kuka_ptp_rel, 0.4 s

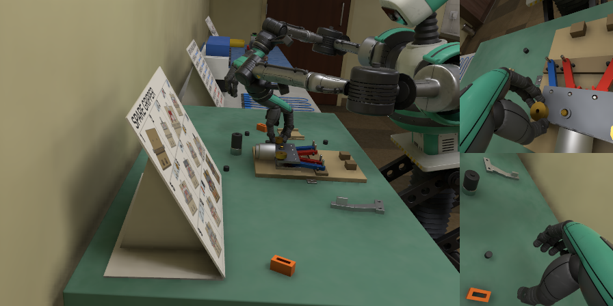R joints 106 57 -82 109 81 -66 23, 556 -152 127, 0 -1 -100, 86 51 -1, 67, tips 15 6 125, 21 88 126, 4 88 126, -12 88 122, -28 90 109. L joints 104 37 -94 85 130 -89 -93, 469 87 55, -1 -1 -100, 77 64 -1, 22, tips 15 -29 124, 24 -66 125, 6 -66 125, -10 -43 56, -22 -42 51. Torso joints 180. Base. Camera 618 1288 446, -2 -94 -35, -100 0 5

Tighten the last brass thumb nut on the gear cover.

R: PTP_REL {A1 -0.05, A2 -0.02, A3 -0.01, A4 -0.16, A5 0.06, A6 0.06, A7 -0.14}
R: GRIP(66.2)
L: PTP_REL {A1 0.00, A2 -0.08, A3 -0.06, A4 -0.08, A5 0.02, A6 0.01, A7 -0.01}
L: GRIP(24.1)
L: SET_thumb({thumb_x -1.5, thumb_y 20.7, thumb_z 6.4})
L: SET_index({index_x 1.5, index_y -10.9, index_z 2.7})
L: SET_middle({middle_x 0.0, middle_y -11.2, middle_z 3.8})
